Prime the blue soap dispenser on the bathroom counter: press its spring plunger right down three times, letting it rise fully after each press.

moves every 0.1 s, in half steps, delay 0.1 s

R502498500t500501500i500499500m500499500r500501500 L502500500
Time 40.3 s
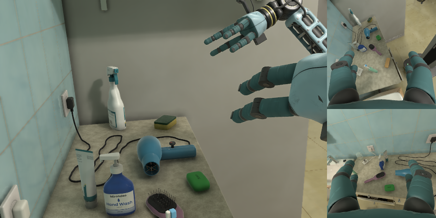C518 R536532477414540469475521595112t519434631i519566631m481566631r481434631e630563465 L538536345495557582593532484112t519566631i519434631m481434631r481566631e604542276

R493502493t500512500i500488500m500488500r500512500
R479510484504500497500
R458520469506502497500t500511500i500489500m500489500r500511500
R438528455507502495500t500511499i500490499m500490499r500510499 L502498500
R422534444509504494500t500511500i500489500m500489500r500510500
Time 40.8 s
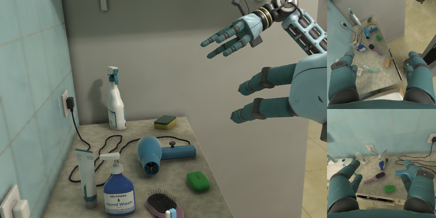C518 R530535473414542470476519595087t519449631i519552631m481552631r481448632e628563466 L538536345495557582593532484112t519566631i519434631m481434631r481566631e604542276

R410540436511502492500t500511500i500489500m500489500r500511500
R404544433513504491500t500512500i500489500m500489500r500511500
R402548433513504491500t500511500i500489500m500489500r500511500e433500531
R402548433513504491500t500512500i500489500m500489500r500511500e422500527
R402550433513504491500t500512500i500488500m500488500r500511500e414500520
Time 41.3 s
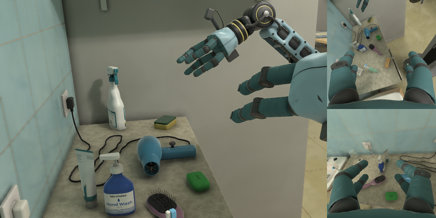C518 R510544461417550476480513597053t519467631i519536631m481536631r481463631e617563473 L538536345495557582593532484112t519566631i519434631m481434631r481566631e604542276

R400552434513502491500t500511500i500488500m500488500r500512500e407498516
R400554435513502491500t500506500i500489500m500489500r500511500e403498506
R399558440513504491500t500504500i500494500m500494500r500506500e402498496
R400560444513504491500i500497499m500497499r500502499e404496486
R405562449511504492500t500505499i500493498m500493498r500507498e408496477
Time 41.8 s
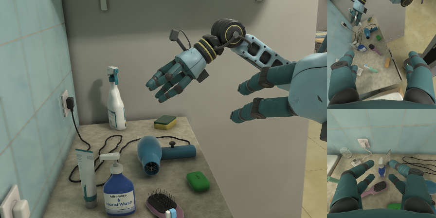C518 R491555449419556481482507598030t519477631i519524632m481524632r481476632e602563474 L538536345495557582593532484112t519566631i519434631m481434631r481566631e604542276

R412560456511502492500t500500499i500498500m500498500r500502500e417496471
R427556467509502494500t500499500
R443546478507502495500
R463532487i500501500m500501500
hold
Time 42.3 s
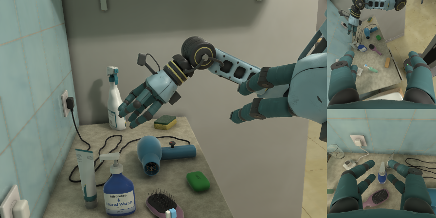C518 R475566442422562487484501599028t519478631i519522631m481522631r481478631e586562469 L538536345495557582593532484112t519566631i519434631m481434631r481566631e604542276

R493506497502500500500
R500500500
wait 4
R504498499
hold
hold
R504498501
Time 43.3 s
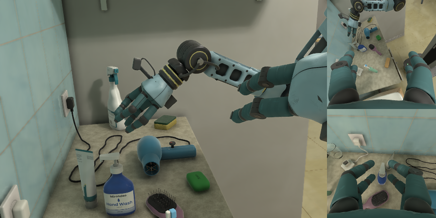C518 R473568441423562488484500599028t519478631i519522631m481522631r481478631e584562468 L538536345495557582593532484112t519566631i519434631m481434631r481566631e604542276

hold
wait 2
R493504497t500505500i500495500m500495500r500506500
R485512497
R473520495t500505500i500495500m500495500r500506500
R469528496t500505500i500495500m500495500r500506500
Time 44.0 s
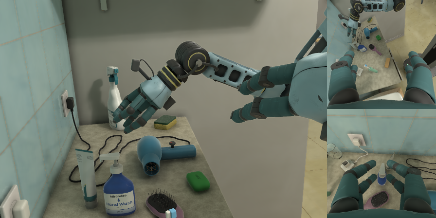C518 R472569441423562488484500599020t519482631i519518631m481518631r481482631e584561468 L538536345495557582593532484112t519566631i519434631m481434631r481566631e604542276

R467534496t500505500i500495500m500495500r500506500
R469538496t500505500i500495500m500495500r500506500
R473538497t500505500i500495500m500495500r500506500
R479538498t500505500i500495500m500495500r500506500e488504480
R485538499t500505500i500495500m500495500r500506500
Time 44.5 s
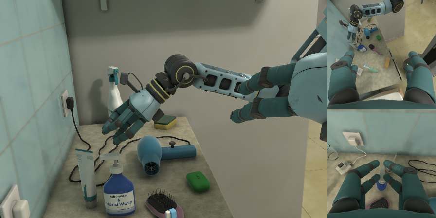C518 R465577440423562488484500599006t519489631i519511631m481511631r481490631e580561465 L538536345495557582593532484112t519566631i519434631m481434631r481566631e604542276

R491538498t500505500i500495500m500495500r500505500
R498538498t500504500i500495500m500495500
R502538500t500504498i500495498m500495498r500506497
R504540501t500512494i500483491m500482491r500519490
R504540501t500507497i500490495m500490495r500511495
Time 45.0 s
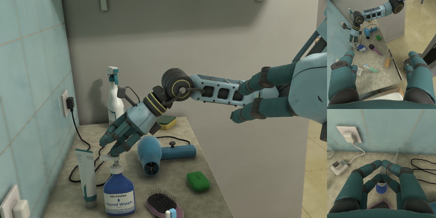C518 R463584440422562488484500599000t519494631i519507631m481507631r481495631e579562463 L538536345495557582593532484112t519566631i519434631m481434631r481566631e604542276

R505542503t500503499i500495498m500495498r500506498
R503542506i500496498r500505498
R503538506t500503499m500496498
Rr500504498
Rm500496498
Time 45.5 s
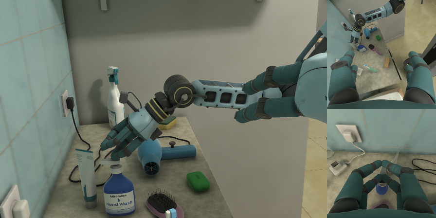C518 R463587440421560487484500599000t519495631i519507631m481507631r481495631e580562463 L539536344495556582593532484112t519566631i519434631m481434631r481566631e604542276

Rt500502498
Rm500497499
Rt500502499i500496498m500497499r500503499
R503530506
R503516506
R503498504m500498499r500503499
R503478504e496498499
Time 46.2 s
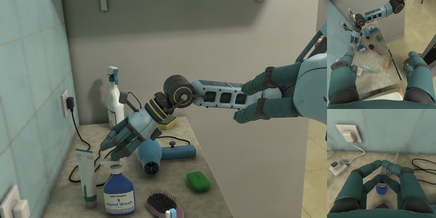C518 R463587440421560487484500599000t519494631i519507631m481507630r481495630e580562463 L539536344495556582593532484112t519566631i519434631m481434631r481566631e603542277

R502464502r500502499
R504462501m500498499
hold
R504490501
R504512501
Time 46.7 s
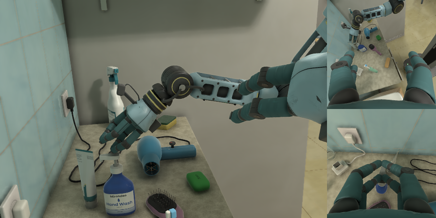C518 R463582440423562488484500599000t519494631i519507631m481508630r481494630e579562463 L538536345495557582593532484112t519566631i519434631m481434631r481566631e604542276

R502532502
R502544502r500503499
R502548502m500497499
R504546501t500502499r500503499
R502540502
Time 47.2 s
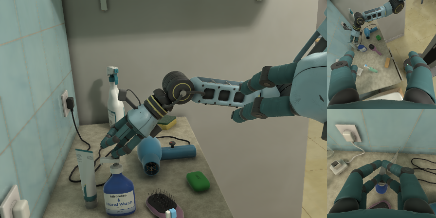C518 R463587440422561488484500599000t519494631i519507631m481508630r481495630e580562463 L538536344495557582593532484112t519566631i519434631m481434631r481566631e604542276

R502528502
R500516502
R500498502
R500478500i500497498e494500499 L497500505
R500464500e494498499
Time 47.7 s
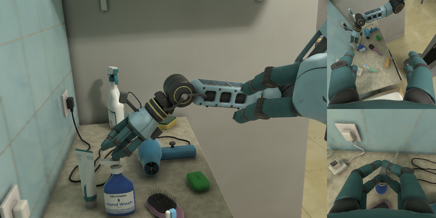C518 R463586440422561488484499599000t519494631i519507631m481508630r481495630e580562463 L538536344495557582593532484112t519566631i519434631m481434631r481566631e603542276

R502462500
hold
R502490500
R504512501
R504530501
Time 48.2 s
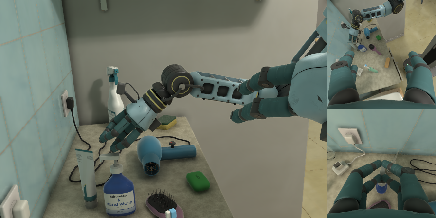C518 R463582440423562488484500599000t519494631i519507630m481508630r481494630e579562463 L538536345495557582593532484112t519566631i519434631m481434631r481566631e604542276

R504544501
R502548502
R502546502
R502540502
R502530502
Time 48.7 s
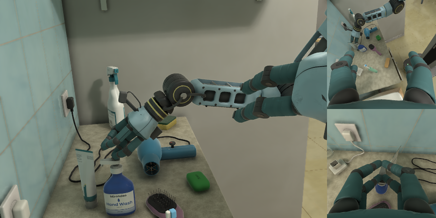C518 R463587440421560488484500599000t519494631i519507630m481508630r481495630e580562463 L539536344495556582593532484112t519566631i519434631m481434631r481566631e604542276

R500516502r500503499
R500498502
R500478502e496498499
R502460500
R502454500
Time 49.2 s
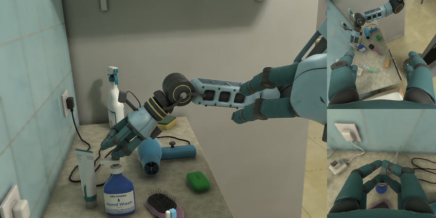C518 R463586440422562488484500599000t519494631i519507630m481508630r481495630e580562463 L538536344495557582593532484112t519566631i519434631m481434631r481566631e604542276

R502460500
hold
hold
hold
hold
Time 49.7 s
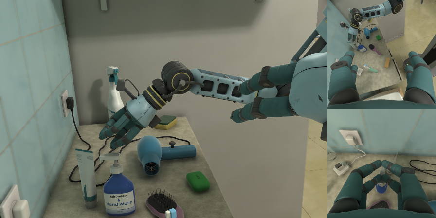C518 R463579440423562488484500599000t519494631i519507630m481508630r481494630e579561464 L538536345495557582593532484112t519566631i519434631m481434631r481566631e604542276

R502498500
R504496499t500501499i500497499r500503499
R511482502t500487504i500511504m500511504r500488504
R521464502t500461506i500539506m500539506r500459506
R540438507t500449502i500557501m500554502r500443502
R559420509t500453496i500550497m500549497r500449497e523500524
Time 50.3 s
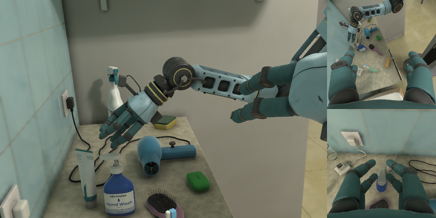C518 R464576440423562488484500599041t519470637i519527636m481527636r481474636e579561465 L538536345495557582593532484112t519566631i519434631m481434631r481566631e604542276

R576410512i500530494r500469494e532500529
R586412512e536500530
R594416513i500504498m500505498r500495498e540498531
R594424515e542498531
R582438513
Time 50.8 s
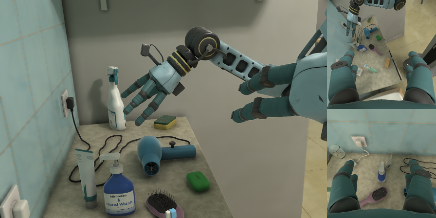C518 R480559443422562488484500599112t519433631i519566631m481567631r481433631e586561470 L538536345495557582593532484112t519566631i519434631m481434631r481566631e604542276

R563456510t500501500m500499500r500501500
R540474505
hold
Ri500499500
hold
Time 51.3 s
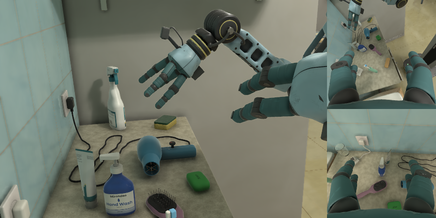C518 R490552444422562488484500599112t519434631i519567631m481566631r481434631e592561474 L538536345495557582593532484112t519566631i519434631m481434631r481566631e604542276

hold
hold
hold
hold
hold
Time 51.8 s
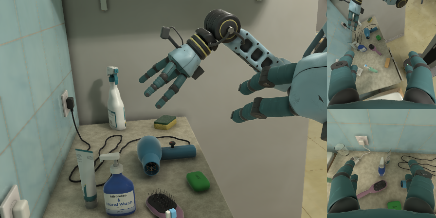C518 R490552444423562488484500599112t519434631i519565631m481566631r481434631e592561474 L538536345495557582593532484112t519566631i519434631m481434631r481566631e604542276

hold
hold
hold
hold
hold
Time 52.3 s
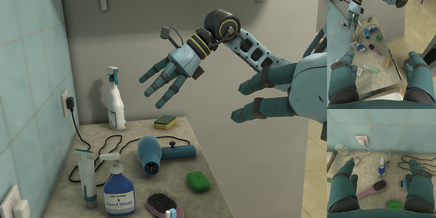C518 R490552444423562488484500599112t519434631i519565631m481566631r481434631e592561474 L538536345495557582593532484112t519566631i519434631m481434631r481566631e604542276

done
